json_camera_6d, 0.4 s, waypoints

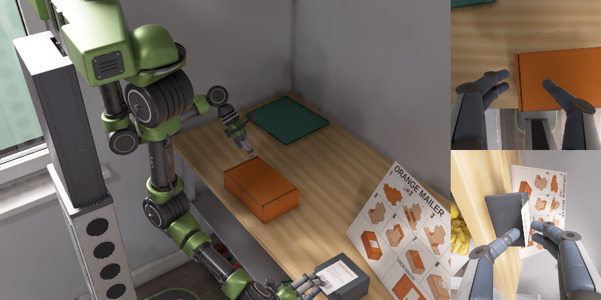R 259 387 1483, 85 -26 45, 4 -83 -56, 18, tips 0 -18 145, 12 16 147, -12 17 147. L 77 -3 1886, 34 62 71, 42 58 -70, 55, tips 0 37 146, 12 -35 147, -12 -35 146. Base. Camera 1296, -6 -80 -60
{"right": {"position": [0.259, 0.387, 1.483], "rotation": [-0.518, -0.492, 0.700, 0.038, -0.831, -0.555], "gripper": 0.018, "thumb": [0.000, -0.018, 0.145], "index": [0.012, 0.016, 0.147], "middle": [-0.012, 0.017, 0.147]}, "left": {"position": [0.077, -0.003, 1.886], "rotation": [0.843, -0.533, 0.065, 0.419, 0.577, -0.701], "gripper": 0.055, "thumb": [0.000, 0.037, 0.146], "index": [0.012, -0.035, 0.147], "middle": [-0.012, -0.035, 0.146]}, "base": [0.000, 0.000, 0.000]}

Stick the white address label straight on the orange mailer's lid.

{"right": {"position": [0.265, 0.385, 1.487], "rotation": [-0.517, -0.493, 0.699, 0.033, -0.828, -0.560], "gripper": 0.004, "thumb": [0.000, -0.011, 0.145], "index": [0.012, 0.009, 0.147], "middle": [-0.012, 0.009, 0.147]}, "left": {"position": [0.077, -0.002, 1.886], "rotation": [0.844, -0.533, 0.060, 0.416, 0.581, -0.700], "gripper": 0.040, "thumb": [0.000, 0.029, 0.146], "index": [0.012, -0.027, 0.147], "middle": [-0.012, -0.028, 0.147]}, "base": [0.000, 0.000, 0.001]}
